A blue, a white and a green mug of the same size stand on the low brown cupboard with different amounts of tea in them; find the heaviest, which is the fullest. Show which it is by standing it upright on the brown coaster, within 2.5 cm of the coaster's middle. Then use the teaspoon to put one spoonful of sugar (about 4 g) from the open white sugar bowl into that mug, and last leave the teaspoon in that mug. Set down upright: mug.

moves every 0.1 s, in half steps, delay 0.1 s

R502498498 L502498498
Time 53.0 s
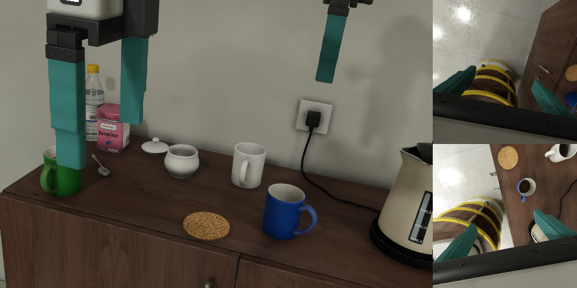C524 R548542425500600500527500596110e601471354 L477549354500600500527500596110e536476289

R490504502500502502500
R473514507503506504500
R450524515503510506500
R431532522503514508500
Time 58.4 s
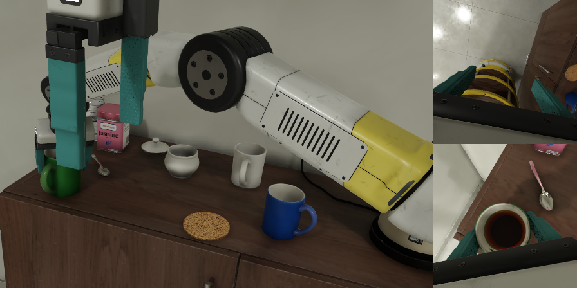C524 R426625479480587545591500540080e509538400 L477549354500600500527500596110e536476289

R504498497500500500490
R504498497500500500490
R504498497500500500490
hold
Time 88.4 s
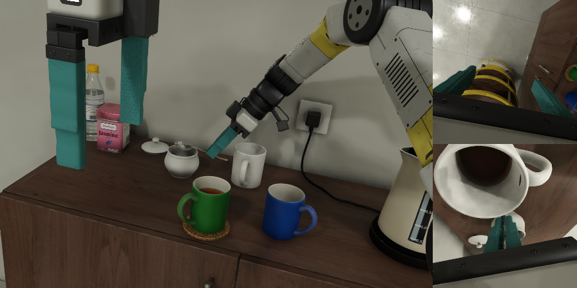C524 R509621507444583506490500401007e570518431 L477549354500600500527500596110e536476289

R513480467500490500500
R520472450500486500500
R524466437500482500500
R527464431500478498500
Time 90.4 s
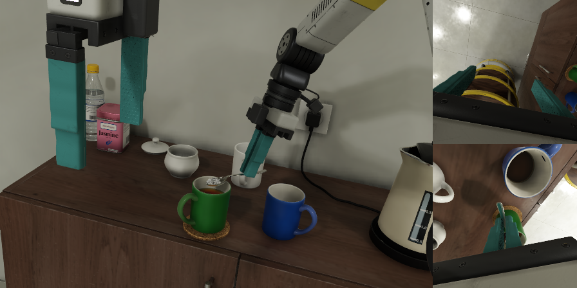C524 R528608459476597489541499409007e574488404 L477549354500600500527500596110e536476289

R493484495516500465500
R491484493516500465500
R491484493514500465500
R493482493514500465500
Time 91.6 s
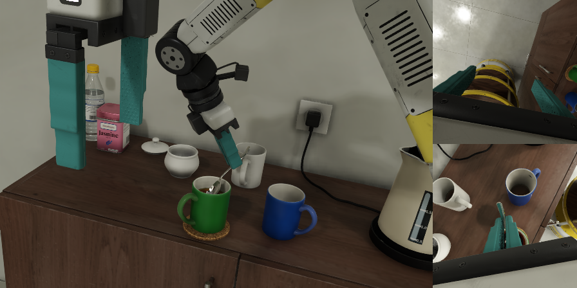C524 R520601456546586520541500409007e542492391 L477549354500600500527500596110e536476289

R486528490506500487500
R486532492506500489500
R486530492504500489500
R488524492505500491500
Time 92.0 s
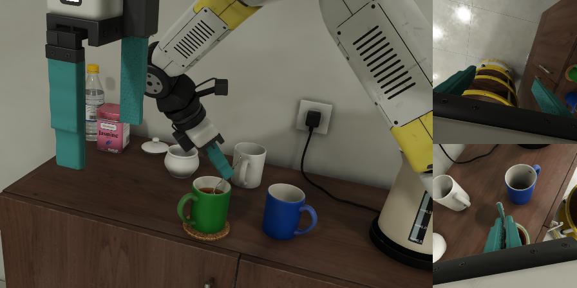C524 R517607454555580524540500409007e532498390 L477549354500600500527500596110e536476289

R490518491505498493500
R492512491503498493500
R493510493503500493500
hold
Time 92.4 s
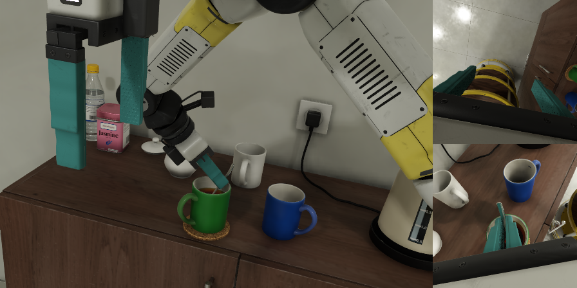C524 R515611453559576527541500409007e526503390 L477549354500600500527500596110e536476289

R500500498502500498500
hold
hold
hold
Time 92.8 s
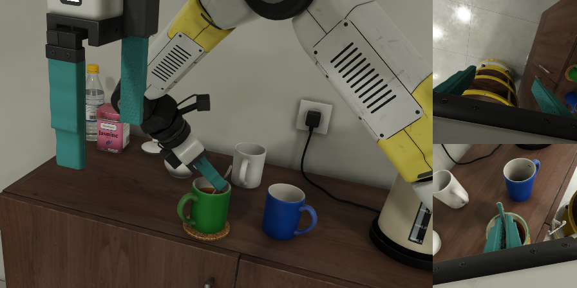C524 R514612453561575527541500409007e524505389 L477549354500600500527500596110e536476289

R502498498500500500513
hold
hold
hold
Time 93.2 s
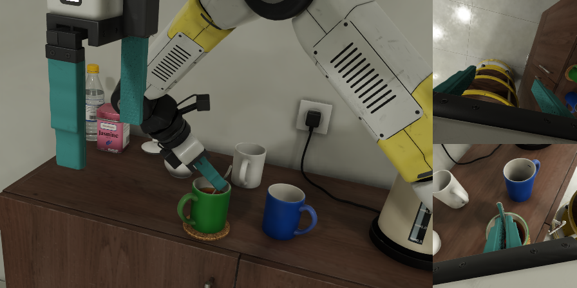C524 R514612453561575527541500409007e524505389 L477549354500600500527500596110e536476289

hold
hold
R500496498
R491484493
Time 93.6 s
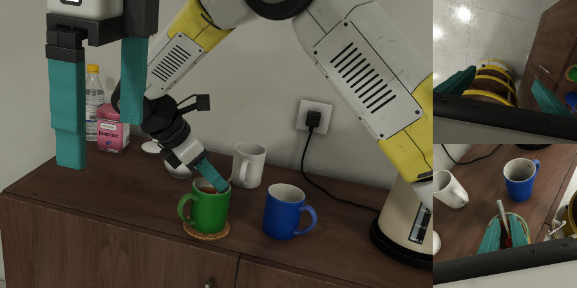C524 R514612453561575527541500409020e524505389 L477549354500600500527500596110e536476289

R482470489500500500540
R477458486
R475448486
R478432488
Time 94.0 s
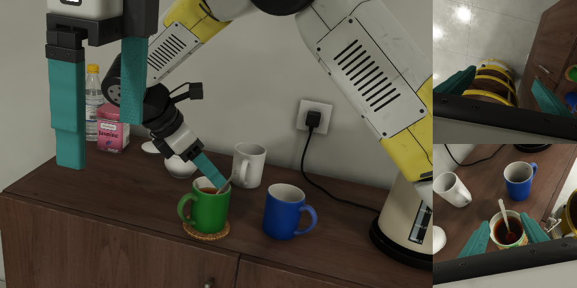C524 R510605451561575527541500409060e524503388 L477549354500600500527500596110e536476289

R480420489
R482416489
R486424490
R491442493
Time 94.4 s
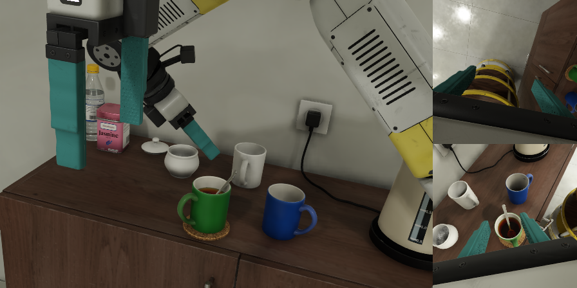C524 R505588449560575527541500409060e528498384 L477549354500600500527500596110e536476289

R493462495
R497480496
hold
hold
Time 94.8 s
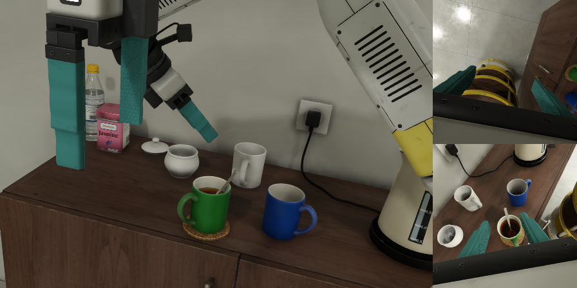C524 R504581448561575527541500409060e529496382 L477549354500600500527500596110e536476289

hold
hold
hold
hold
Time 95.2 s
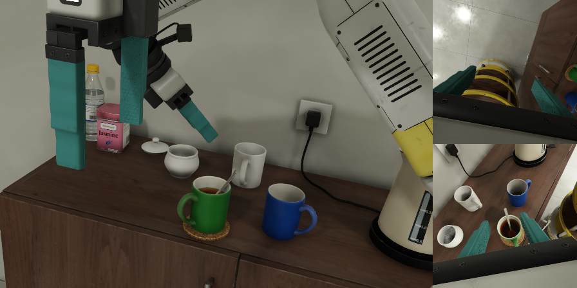C524 R504581448561575527541500409060e529496382 L477549354500600500527500596110e536476289

hold
hold
hold
hold
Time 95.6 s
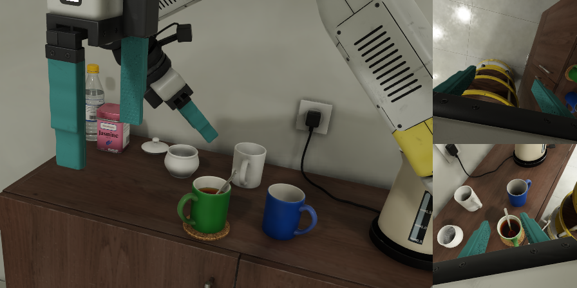C524 R504582448561575527541500409060e529497382 L477549354500600500527500596110e536476289

hold
hold
hold
hold
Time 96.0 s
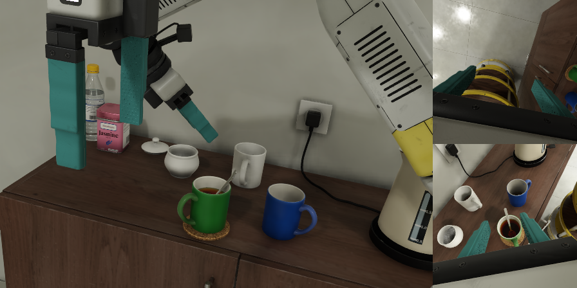C524 R504582448561575527541500409060e529497382 L477549354500600500527500596110e536476289

hold
hold
hold
hold
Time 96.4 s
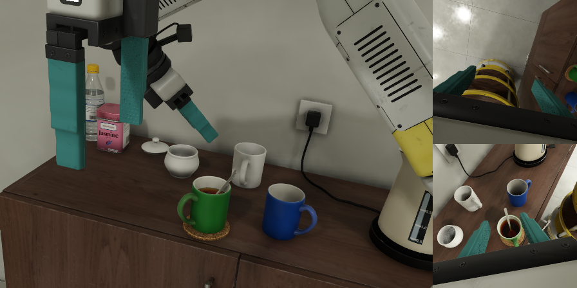C524 R504582448561575527541500409060e529497382 L477549354500600500527500596110e536476289

done
